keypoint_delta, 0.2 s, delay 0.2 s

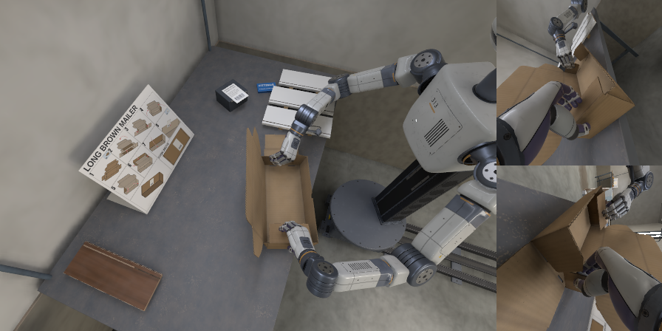R 115 930 567, -63 78 -2, 2 -1 -100, 0, tips 12 41 123, 17 53 125, 2 52 126, -12 51 122, -28 50 109. L 141 900 229, -35 91 21, -5 21 -98, 44, tips 15 -19 125, 20 -79 125, 4 -76 126, -12 -76 122, -28 -77 110. Base. Camera 982, 0 86 50, 100 0 0

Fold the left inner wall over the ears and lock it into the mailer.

R498514498505503502505503502t507528485i503484493m502489494r501494497l501500500 L498485523507497478503518451t500501500i501532492m500499499r500498500l500498500 B500500500
